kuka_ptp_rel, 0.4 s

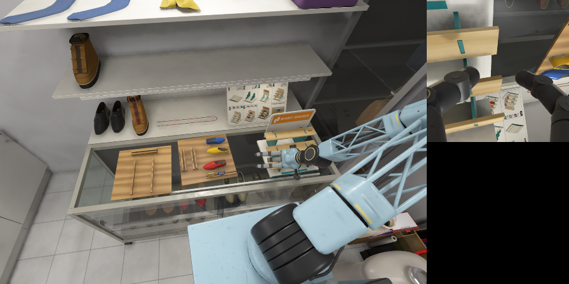R joints 76 57 29 132 -38 -14 -107, 492 -263 1045, 51 20 -84, 1 97 24, 45, tips 0 -36 176, 30 125 157, 0 33 178, -30 125 157. Torso joints 817. Base. Head -12 53. Camera 13 188 1960, 58 -12 -80, -20 -98 0

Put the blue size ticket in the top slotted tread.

PTP_REL {A1 -13.74, A2 1.34, A3 -6.31, A4 5.77, A5 8.64, A6 -13.61, A7 -1.56}
GRIP(45.2)
